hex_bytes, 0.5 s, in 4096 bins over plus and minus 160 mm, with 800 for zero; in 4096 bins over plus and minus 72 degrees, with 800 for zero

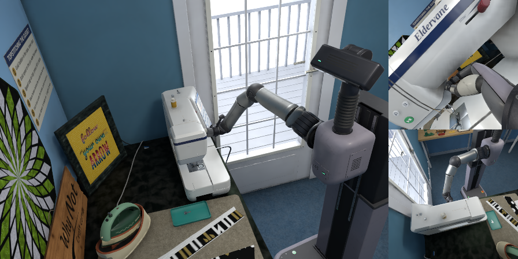R -87 925 1272, -37 -12 -92, -93 0 37, 0, tips 12 35 104, 14 44 106, 5 37 58, -8 35 51. Base. Camera 1127, -6 57 82, 99 10 0

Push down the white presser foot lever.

79F8758B7803802802FFF800800800800800800800800800800800800800800800
